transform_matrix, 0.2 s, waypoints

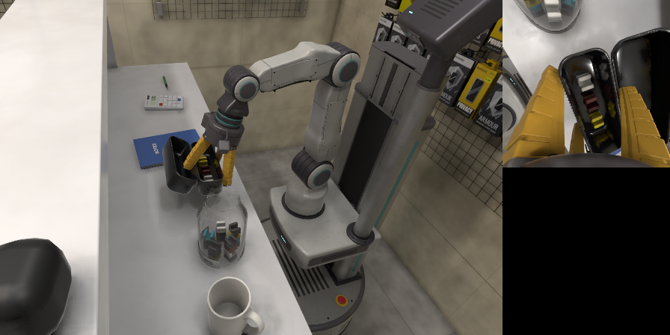R 402 47 98, 31 4 -95, 95 -6 31, 91. Camera 540 660 643, -29 -71 -64, -94 32 7
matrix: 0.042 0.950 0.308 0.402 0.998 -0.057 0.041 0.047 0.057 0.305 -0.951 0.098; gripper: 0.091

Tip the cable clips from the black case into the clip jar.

matrix: 0.161 0.899 0.407 0.408 0.976 -0.205 0.067 0.057 0.143 0.386 -0.911 0.190; gripper: 0.081
